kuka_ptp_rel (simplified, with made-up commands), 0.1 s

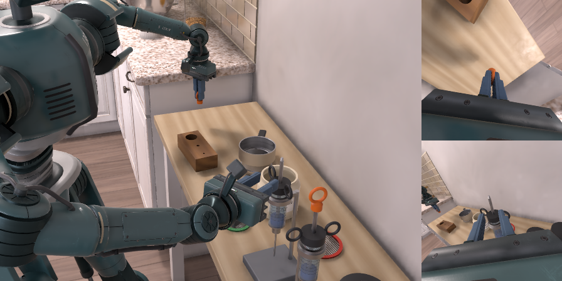R joints 90 41 -116 99 -130 -21 -148, 522 -7 280, 33 93 -15, 94 -34 0, 30. L joints 99 122 -116 93 -96 71 42, 151 649 114, 1 1 -100, -93 37 0, 6. Torso joints 455. Base. Camera 687 -806 847, -28 82 -51, 95 32 0

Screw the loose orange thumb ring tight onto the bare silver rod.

L: PTP_REL {A1 -0.22, A2 -1.09, A3 1.21, A4 3.23, A5 -0.40, A6 1.46, A7 1.02}
L: GRIP(0.0)
